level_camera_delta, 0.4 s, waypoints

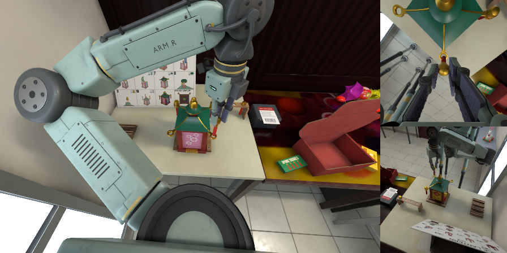R 81 297 276, 0 100 0, 75 0 66, 20. Base. Camera 547, 0 78 63, 100 0 0

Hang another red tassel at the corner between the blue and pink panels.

R500545500500500500490 B500500500
